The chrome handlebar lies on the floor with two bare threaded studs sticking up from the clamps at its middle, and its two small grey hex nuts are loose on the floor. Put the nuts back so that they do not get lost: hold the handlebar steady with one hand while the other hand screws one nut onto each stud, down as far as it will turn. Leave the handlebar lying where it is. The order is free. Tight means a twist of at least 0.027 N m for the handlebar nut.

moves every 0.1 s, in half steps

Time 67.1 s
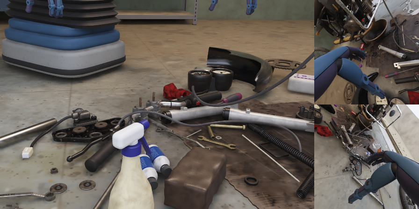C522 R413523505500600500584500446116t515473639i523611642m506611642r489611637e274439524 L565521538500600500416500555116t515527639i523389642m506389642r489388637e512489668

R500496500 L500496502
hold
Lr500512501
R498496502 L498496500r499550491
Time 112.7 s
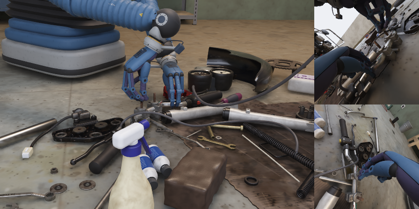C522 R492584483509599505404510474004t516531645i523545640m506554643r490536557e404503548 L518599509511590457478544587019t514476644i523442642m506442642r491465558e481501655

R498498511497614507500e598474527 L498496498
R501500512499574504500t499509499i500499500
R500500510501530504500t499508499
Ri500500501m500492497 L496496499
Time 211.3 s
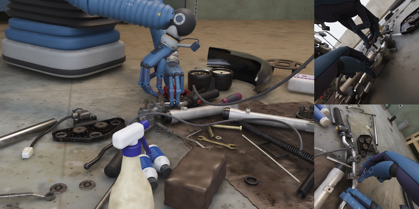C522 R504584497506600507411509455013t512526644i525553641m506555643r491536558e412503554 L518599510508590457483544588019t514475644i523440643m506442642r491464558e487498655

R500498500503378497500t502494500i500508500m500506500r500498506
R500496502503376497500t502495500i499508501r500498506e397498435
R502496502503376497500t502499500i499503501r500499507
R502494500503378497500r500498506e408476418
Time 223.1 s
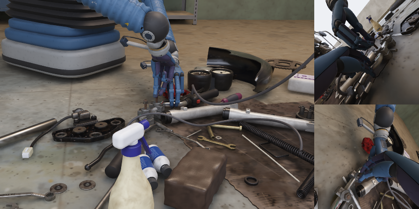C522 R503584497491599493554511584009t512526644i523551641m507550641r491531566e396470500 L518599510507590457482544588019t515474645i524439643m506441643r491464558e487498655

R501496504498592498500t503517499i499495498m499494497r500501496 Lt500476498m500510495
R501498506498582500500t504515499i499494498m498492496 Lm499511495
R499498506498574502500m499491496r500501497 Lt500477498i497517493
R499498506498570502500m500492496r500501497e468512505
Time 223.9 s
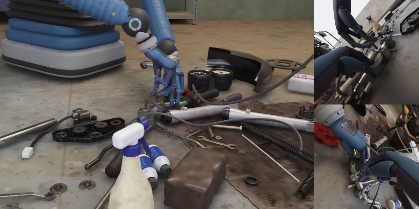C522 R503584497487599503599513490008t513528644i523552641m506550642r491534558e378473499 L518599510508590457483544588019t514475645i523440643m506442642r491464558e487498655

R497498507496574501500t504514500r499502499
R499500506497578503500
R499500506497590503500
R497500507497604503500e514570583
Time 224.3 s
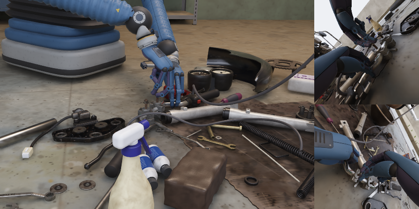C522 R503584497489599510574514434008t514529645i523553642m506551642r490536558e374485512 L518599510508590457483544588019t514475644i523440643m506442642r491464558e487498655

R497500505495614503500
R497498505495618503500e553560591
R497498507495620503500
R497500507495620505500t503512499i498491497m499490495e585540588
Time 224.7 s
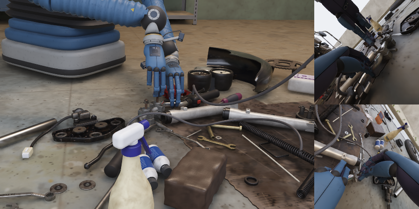C522 R503584498499599514497513401008t515529645i524553642m506550642r490536558e383498529 L518599510508590457483544588019t514475644i523440643m506442642r491464558e487498655

R497500507495620507500
R497498507495620507500
R497498507495620505500e606506571
R497498507495620505500
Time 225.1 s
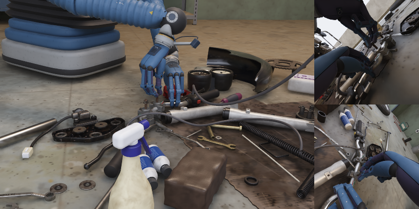C522 R503584497507599509421511440008t515528644i523552642m506548642r490536558e402502545 L518599510508590457483544588019t514475644i523440643m506442643r491464558e487498655

R499498506497620507500t502514500i498492497m500493496
R499498506497620507500
R500498508497588505500e571480523
R499498506498540502500
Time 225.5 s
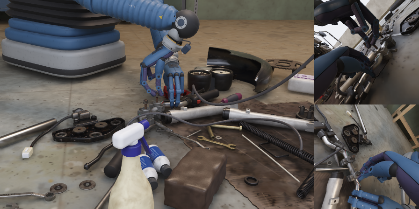C522 R503585498508600501401508507008t516528645i523552642m506548642r490536558e420499554 L518599510508590457483544588019t514475644i523440643m506442642r491464558e487498655

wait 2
Rt500515499
hold
Rt500512499i499494497m499495496
R498498502500496502500t500505500i500497499m500498499
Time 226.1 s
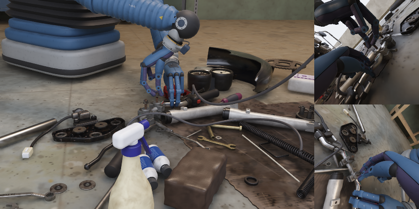C522 R503585498508600501401508509008t515527645i523552642m506548642r490536558e421499554 L518599510508590457483544588019t514475644i523440643m506442642r491464558e487498655

R498498502502490502500t501500500i500501500m500501500
R498498502502470500500t501500500
R500498500502446498500t500500501i499501500
R500498498502418498500t500500501i500501500m500502500
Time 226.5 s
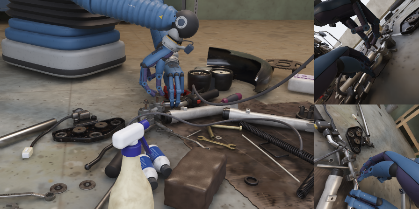C522 R503585498508600504401508488011t516525645i523554642m506549642r490536558e417500553 L518599510508590457483544588019t514474644i523439643m506442643r491464558e487498655

R500496498502394498500t500498500i500502500m500503500e425512459
R500496500503384497500t500495500i500506500m500507501r500499502
R502496500503380497500t499494499i500506499m500509500r501497507e408500438
R502496502503380497500t499496500i500504500m500508501r501496508
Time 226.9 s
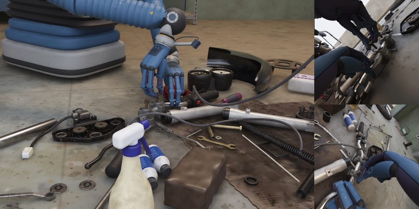C522 R503585498503599511441510420022t516521645i523560642m506556642r491534560e399502543 L518599510508590457483544588019t514474644i523439643m506442643r491464558e487498654

R500496500503380497500t499500499i500501500m500505500r501497508e409482424
R502494502505380495500t500502500r500499506
R502496500505380495500t500503500i500498500e426460416
R502496502505380495500t500502500r500500502
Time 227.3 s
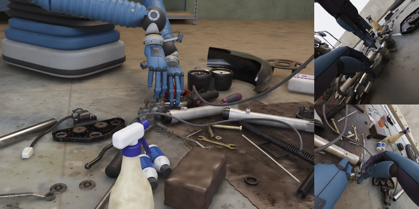C522 R503585498493599511526513404025t515521645i523561642m506560642r491532569e381496526 L518599510508590457483544588019t514474644i523439643m506442643r491464558e487498655

R500494500505382495500e456440413 Lt499476498
R500494502505388495500
R502494502505398495500i500499500
R502494502505408497500
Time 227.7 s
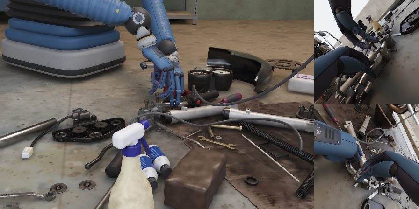C522 R503585499487599505588514455024t515522644i523560642m506562642r491532570e374483509 L518599510508590457483544588019t514475644i523439643m506442643r491464558e487498654

R502494498503422497500
R502492498503432497500m501498500e532446450
R502494502505436497500m501498499e543444454
R502492500504436499500
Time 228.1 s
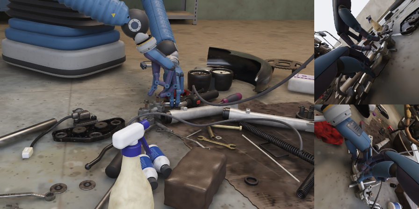C522 R503585499487599500599513507023t515522644i524560642m507560642r491532570e379471498 L518599510508590457483544588019t514474644i523439643m506442643r491464558e487498655

R502492498504436499500
R500492500504436499500m499500500
R502494502504434499500i500501500
R501496504502426500500m499501501
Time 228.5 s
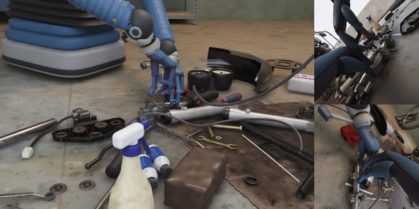C522 R503585498489599496585512552022t515522644i523560642m506558641r491532570e386467496 L518600510508590457483544588019t514474644i523439643m506442643r491464558e487498655

R501496506502416500500 Li499516494
R500498508502408500500m501505502e571508523 Lt499479499i499516494
R497502513502394500500m501506501e590502527
R495506513500380500500m502509501e604498532 Lt499483499i498516494
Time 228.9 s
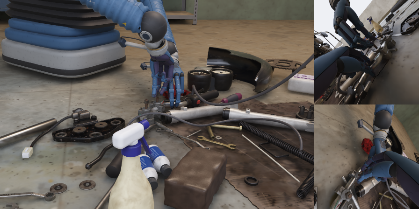C522 R503585498496600493535508593022t515522644i523560642m505558642r491532570e398468499 L518599510508589455483546587019t514473645i524439644m506441643r491464558e486499655

R501498504500376500500m502505500e612490532 Lt499480498i498517493m500511495
R500492500500392502500m501499500 Lt499476498i497518493m500511495
R500492502498438502500t499502500
R502494502498478502500 Lt500475498
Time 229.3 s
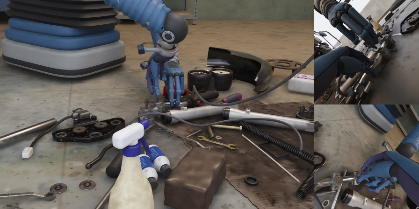C522 R503585498502600493466507594025t517521645i523561642m507562642r491532570e413465502 L518599510508590457483544588019t514474645i523439643m506442643r491464558e487499655

Rt497503500
Lt500474498i498518493m500512495
Rt497504500
hold
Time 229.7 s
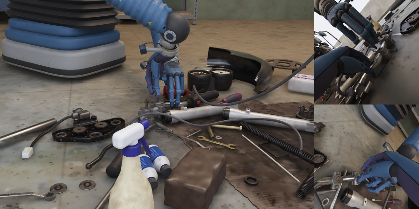C522 R503585498502600493464507593025t516521644i523561642m507561642r491532570e414465503 L518599510508590457483544588018t514474645i523439643m506442643r491464558e487498655

Rt497504500
Lt500472496i498519492m500513493
Rt497505500 Lt500471496i498520492
Rt497503500i500499500m499499500
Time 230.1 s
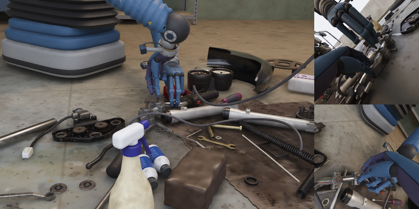C522 R503585498502600493464507593025t515521644i523561642m507561642r491532570e414465503 L518599510508590457483544588019t514474644i523439643m506442643r491464558e487498655

Rt499501500i500495500m499495500 Lt500472497i498519492m499512494
Rt499500500m500494500 Lt500474498i497518493m499511495
R503496503498502500500i500495500m500494500 Lt500476498i497517493m500510495
Rt499500500i500495500m500494500 Lt500477498
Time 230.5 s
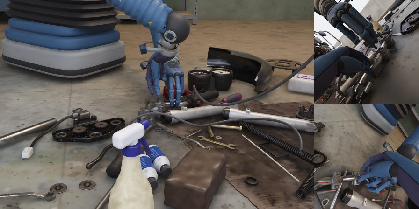C522 R503585498501600493464507593020t516520644i523555642m506555642r491532570e414465503 L518599510508590457483544588019t514474644i523439643m506442643r491464558e487498655

Rt499501500i500499499m500499499
R500496502500502500500t499508500i500498498m500498498r500500499 Li499516494
Rt500516500i499496497m500496496r500500496 Lt500478499
R499496504498502500500t500524500i498492497m500492496
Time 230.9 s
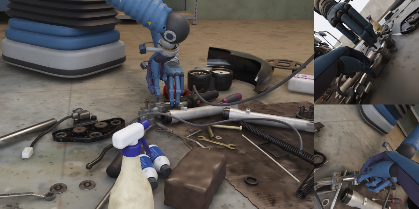C522 R503585498502600493465507594014t516523645i523552640m506551640r491532569e414465503 L518599510508590457483544588019t514475644i524440643m507442643r491464558e487498655

R498498509t500522499r500500496 Lm499509496
Rt499521499i499495499m499492498r500501496 Lt500477499
R498498509500502500500m499492497 Lt500476499
R498498509r500501497 Lt501475498i497516494m500510495
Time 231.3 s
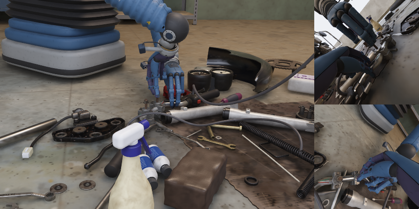C522 R503584498502600493466507594007t518526645i522547640m506549640r491532563e413466502 L518599510508590457483544588019t514475645i524440643m506442642r491464558e487498655

R498498511t498521498r500501497 Lt501473497i497517493m500511495
R498498509498502500500r500501497 Lt502470496i497518492m500512494
R498498509 Lt502470497
Ri500498499r500501498 Lt502471497i498517493
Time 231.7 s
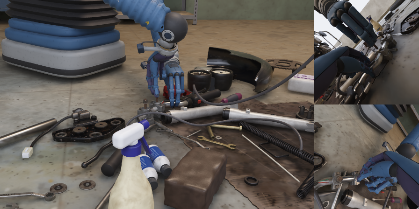C522 R502584499502600493468508594007t517525645i522546640m506548640r491534560e412466502 L518599510508590457483544588019t513475644i523440643m507442642r491464558e488498655

Lt502473498m499511495
Rr499502498 Lt502474498i498516494
Lt502475498m500510495
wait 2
R501498504498510502500t497520499i500499500m500494497 Lt502477499i498514495m499509496
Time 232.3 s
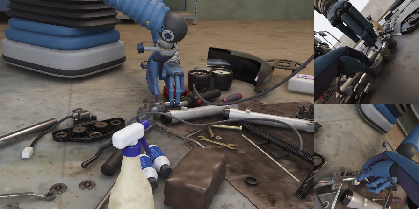C522 R502584499502600493468508595007t517525645i522546639m506549640r490536557e412466502 L518599510508590457483544588019t513475644i524440643m507442642r491464558e488498655

R501498504498526502500 Lt502479499i498513495m499508496
R501498504498546500500t497518499i499500500m500495497 Lt502481499
R501498504498564500500t498517499e464512496 Lt502482500m500507497
R502500502497588503500 Lt502483500i498513495
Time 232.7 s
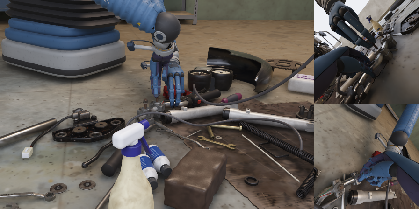C522 R503584499497600492506508599008t515526644i522547640m506550641r490536557e406467501 L518599510508590457483544588019t514476644i523440643m506442642r491464558e488498655

R502498502497606503500t500516500i501500500 Li498512496
R500500502497608503500t501514500m500492496e425512486
R500500500496600501500i500499499 Lt502484500
R502498500498590500500m499492497
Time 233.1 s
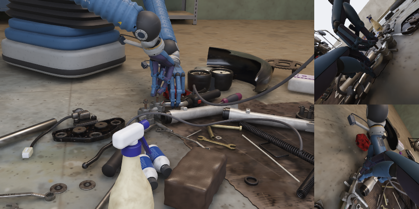C522 R502585500490599494571511570000t515533645i522546639m508550640r490536557e390468497 L518599510506590458482543589019t514475645i523440643m507441642r491464558e489497654

R505498495498580500500t502511500 Li499511496m500506497
R508494488496574501500t501509499i500495500m498493499 Li500511496m499508496
R510494488497572503500t500496499i501504503m500504502r501496513 L490496502t501486499
R508496488497558503500i501504502m500505501 Lt501488499m499511495
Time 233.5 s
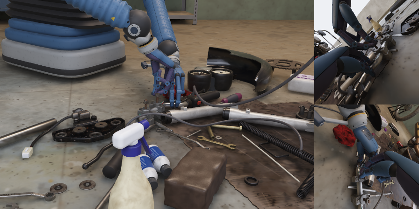C522 R503585500488599500596512527000t515535644i523549642m507550642r491532564e382468495 L518599509507590457482543588019t515473645i524438644m506440643r491464558e489497654

R502496489496532501500
Rm499502500
Rm499499500
R500496500500500500500m499498500 L500496500500500500500i498513495m500509496
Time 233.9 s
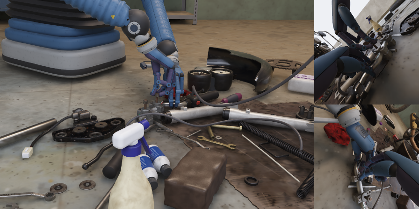C522 R503585499488599500597512519006t515532644i524551642m506555643r491532570e381468495 L517599509508590457483544588019t515474645i524438643m506441643r491464558e488498654

Rm499497499
R500496500m499496499
Rm500496499
Rm500496499
Rm500495498
hold
R498496500m500495498
hold
Rm500495498
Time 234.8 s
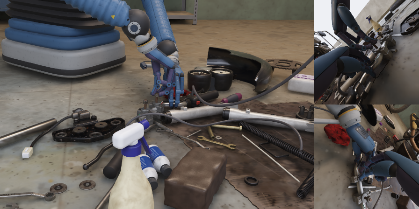C522 R503585499488599500597512519005t515532644i524551642m506553643r491532570e381468496 L517599509508590457483544588019t516475645i524439643m507441642r491464558e488498654

Rm500495497
hold
Rm500494497
R498496498t500497500i500504500m500498497 Lt500477498i497515494m499511495
R497494497498498500500t500493500i500508500m500502497 Lt501472497i497518493m499513494
R497494495t500490501i501513500m500507498
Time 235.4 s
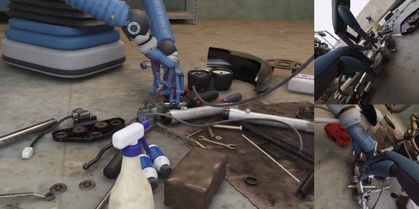C522 R503585499488599499597512520013t515528644i523557642m507556641r491532570e381468495 L518599509508590457483544588019t515474645i524439643m506441642r491464558e488498654

R497494497500496500500t500490500i500513500m499508498 Lt501474498
R500494500500492500500i500511500m499507499 L498494502t500475498
R502496502500488500500t500497500m499505500 L498496502500504500500t500476498i497517493m500512494
R504496501500474500500m500501502 L497496503500506498500
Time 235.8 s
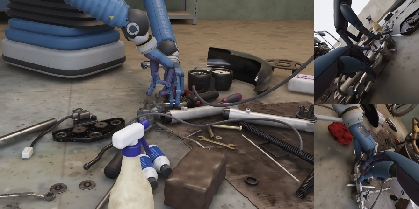C522 R502584498488599499596512527029t515521644i523565641m506564640r491532570e381467495 L518599509507590457484544588018t515473645i523438643m507441642r491464558e489497654

R504496501500454500500i501505501 L497496503500506498500
R502496502500438500500i501503501 L497496503500506500500t500478498i498517494
R500498502502426500500i502503502 L497496503502506500500
R501498504502420500500i501501501 L497496503502506498500
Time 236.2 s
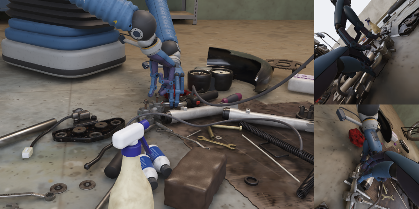C522 R502584497491599494573511567029t515520644i524569643m505559641r491532570e387467496 L518600510505590456487544589019t516473645i523438644m507441642r491464558e491496654

R501498506502412500500i500497500 L495496503502508500500
R500500510502404500500i499495499m502505502e583502522 L494498501502508500500t499479499m499511495
R497502513502402502500m502506502e590496525 L496496499504506499500t498481499i498517494
R501496506500402500500i500497500e592494527 L494496499504506499500i498517493
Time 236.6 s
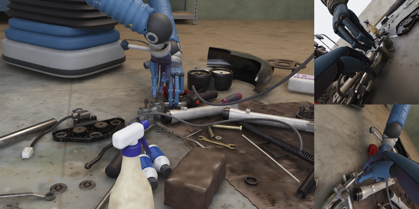C522 R502585498497600492515508599029t515520645i523564642m507564643r491532570e400468499 L517600510504590456490544589019t516473645i523438644m506441642r491464558e494495654

R500494500500402500500m499500500 L494498501t498478498i498519493m500512495
R500494500500410500500 Lt498475497i497520492m500512494
R500494500500442502500 Lt498473497m499513494
Lm499512494
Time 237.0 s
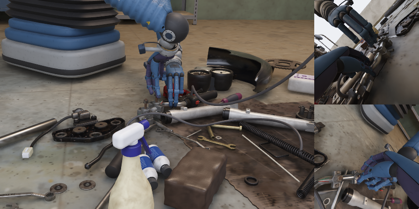C522 R503584497502600493464507593028t515520645i524563642m506564642r491532570e413466503 L517600510504590456491544589018t516473645i522438644m506441642r491464558e495494653

Lt498474497
hold
hold
hold
R500496502
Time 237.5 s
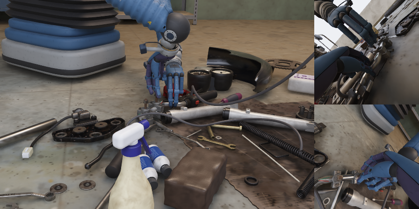C522 R503584497501600493464507593028t515520644i524563642m506564642r491532570e414466503 L517600511504590456491544589018t516473645i522438644m506441642r491464558e495494653

R501496504 Lt497474497
hold
hold
hold
Rt500503500i500496500m500496500
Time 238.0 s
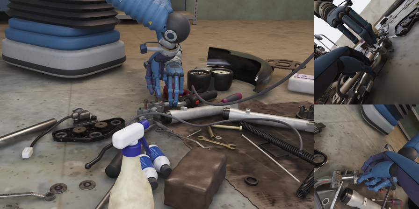C522 R503584498501600493464507593028t515520645i524563642m506564642r491532570e414466503 L517600511504590456491544589018t516473645i522438644m506441642r491464558e495494653

R500496500500504498500t500507500i500492500m500492500 Lt496475497m500512495
R500496500498512500500t500510500i500494500m500490500
R498496500498520500500t500499500i500494500m500494500e498502500
R500496502500534500500t501500500i500499499m500499499
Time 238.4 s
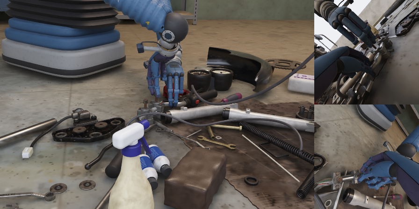C522 R503584498501600492474508596016t514523644i524554643m506554643r491532570e412466502 L517599511504590456491544589019t516473645i522438644m507441642r491464558e495494654

R500496502498552500500t501505500i499498499m500500499r500500499
R500496502498580500500t501513500i499496498m500496498r500500496
R500496500496604501500t501519500i499493498m500493497e424516482
R500496500498608500500i499494498r500500496
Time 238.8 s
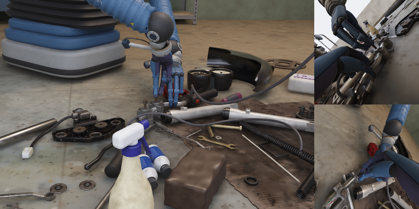C522 R503584497493599491536510593009t513527645i523552641m506551641r491532567e401468499 L517599511504590456491544589019t515473645i522438643m507441642r491464558e495494654

R500496502498604500500t502516499i499493498m500495498r500501496e429506485
R500496502498594500500t503515499 Lt495476497i499518493m499511495
R501500504498582502500r500501497
R501498504498572500500t503515499r500501497
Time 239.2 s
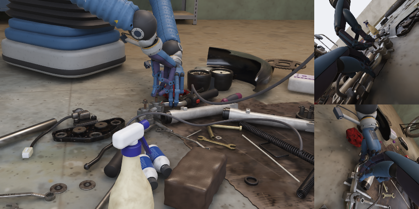C522 R503584497488599496584512552008t512528644i524551642m506552641r491533562e387467496 L517599511503590456491544589019t514474644i523438643m506441642r491464558e495493653

R500498502496568501500i498495498r500501497
R498498502496566501500r500501497e474512504 Lt496477498
R498498502498564500500 Lm500510496
R498498502498564500500i499493497r499501498
